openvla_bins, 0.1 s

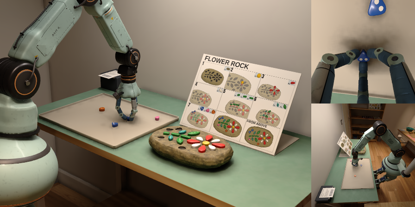R -107 52 1957, 1 94 35, -51 -30 81, 17, tips 0 -15 147, 14 8 147, -15 9 147. Base. Camera 753, 0 -94 -35

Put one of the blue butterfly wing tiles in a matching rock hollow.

128 128 128 128 128 128 4 128 128 128 126 127 127 128 128 126 128 128 128
